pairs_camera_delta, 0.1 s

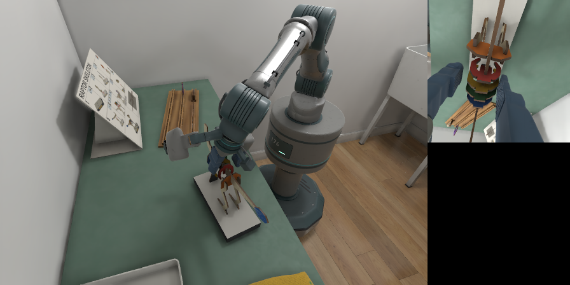R 2 69 661, -23 54 81, -89 20 -40, 60. Camera 649, 0 -75 -66

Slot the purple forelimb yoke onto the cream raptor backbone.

position x=-1 y=-17 z=-15
